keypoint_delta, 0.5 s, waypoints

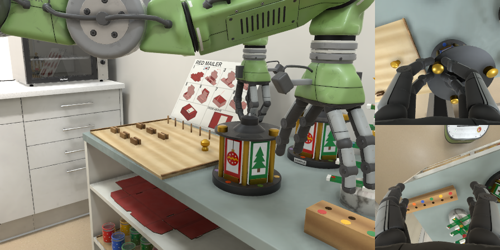R 201 177 467, 0 100 0, -34 0 94, 126, tips 18 -74 147, 18 74 147, -18 74 147, -18 -74 147. L 171 197 858, 0 100 0, 34 0 -94, 12, tips 19 14 147, 18 -14 147, -18 -14 146, -18 14 146. Base. Camera 353, 0 25 97, 100 -1 0

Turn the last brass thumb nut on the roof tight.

R500500500500500499500500499 L500500500501500505499500494t500497500i500503500m500502500r500498500 B500500500
